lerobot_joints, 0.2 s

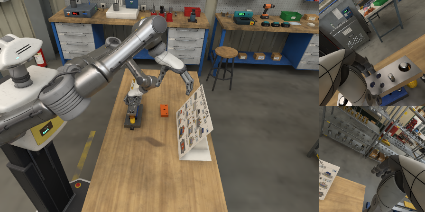R joints 121 23 -68 50 -100 92 -127, 659 130 573, 0 0 -100, 100 0 0, 104, tips 9 -10 133, 25 112 135, 7 113 135, -11 113 131. L joints 23 92 -40 121 112 -100 -128, 325 505 121, -6 5 -100, 96 27 -4, 50, tips 13 -17 134, 26 -82 135, 8 -83 135, -11 -47 60. Torso joints 832. Base. Camera 786 -555 1031, -20 75 -63, 96 28 3
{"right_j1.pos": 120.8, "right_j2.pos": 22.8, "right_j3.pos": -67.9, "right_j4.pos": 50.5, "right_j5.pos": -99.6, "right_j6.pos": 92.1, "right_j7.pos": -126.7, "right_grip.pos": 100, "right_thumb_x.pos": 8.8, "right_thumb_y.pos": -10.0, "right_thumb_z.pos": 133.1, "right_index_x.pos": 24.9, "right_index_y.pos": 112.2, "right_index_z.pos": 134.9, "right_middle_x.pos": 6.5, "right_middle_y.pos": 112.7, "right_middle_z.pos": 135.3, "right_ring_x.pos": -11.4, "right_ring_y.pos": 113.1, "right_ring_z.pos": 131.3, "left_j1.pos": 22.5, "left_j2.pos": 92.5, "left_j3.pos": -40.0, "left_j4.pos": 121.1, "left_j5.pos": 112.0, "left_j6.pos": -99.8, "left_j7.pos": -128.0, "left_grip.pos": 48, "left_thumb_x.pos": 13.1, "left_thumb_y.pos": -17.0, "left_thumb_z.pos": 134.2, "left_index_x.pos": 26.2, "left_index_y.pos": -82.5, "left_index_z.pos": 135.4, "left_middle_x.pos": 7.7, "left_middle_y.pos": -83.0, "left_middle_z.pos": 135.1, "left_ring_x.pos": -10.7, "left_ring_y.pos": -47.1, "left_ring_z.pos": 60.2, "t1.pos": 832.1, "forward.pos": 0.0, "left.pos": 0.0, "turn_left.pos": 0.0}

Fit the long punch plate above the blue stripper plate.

{"right_j1.pos": 120.7, "right_j2.pos": 22.9, "right_j3.pos": -67.9, "right_j4.pos": 50.7, "right_j5.pos": -99.6, "right_j6.pos": 92.1, "right_j7.pos": -126.6, "right_grip.pos": 100, "right_thumb_x.pos": 8.8, "right_thumb_y.pos": -9.9, "right_thumb_z.pos": 133.1, "right_index_x.pos": 24.9, "right_index_y.pos": 112.2, "right_index_z.pos": 134.9, "right_middle_x.pos": 6.5, "right_middle_y.pos": 112.7, "right_middle_z.pos": 135.4, "right_ring_x.pos": -11.4, "right_ring_y.pos": 113.1, "right_ring_z.pos": 131.4, "left_j1.pos": 22.0, "left_j2.pos": 91.7, "left_j3.pos": -40.4, "left_j4.pos": 120.9, "left_j5.pos": 110.8, "left_j6.pos": -99.3, "left_j7.pos": -128.0, "left_grip.pos": 34, "left_thumb_x.pos": 15.1, "left_thumb_y.pos": -61.1, "left_thumb_z.pos": 120.2, "left_index_x.pos": 23.5, "left_index_y.pos": -60.1, "left_index_z.pos": 129.5, "left_middle_x.pos": 5.8, "left_middle_y.pos": -62.2, "left_middle_z.pos": 128.1, "left_ring_x.pos": -10.6, "left_ring_y.pos": -46.5, "left_ring_z.pos": 60.3, "t1.pos": 832.6, "forward.pos": 0.0, "left.pos": 0.0, "turn_left.pos": 0.0}
